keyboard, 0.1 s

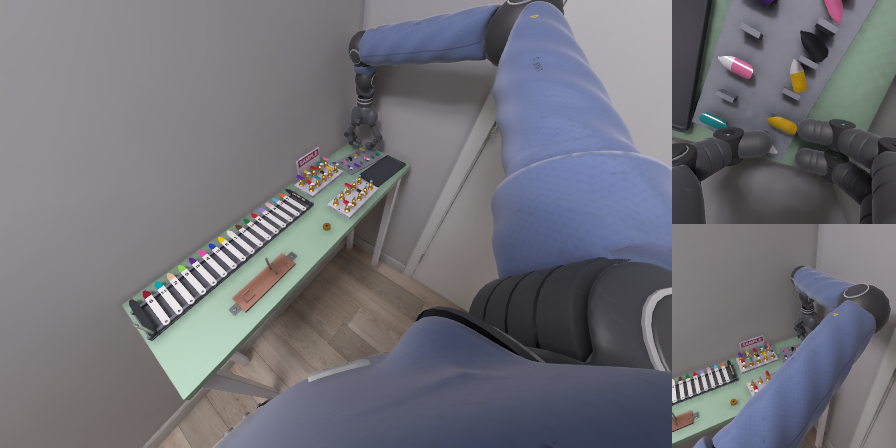R 118 544 902, 5 100 1, -89 4 46, 22, tips 0 -23 158, 15 21 160, -15 21 160. Base. Camera 571, 0 77 64, 100 0 0

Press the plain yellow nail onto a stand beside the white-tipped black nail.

-
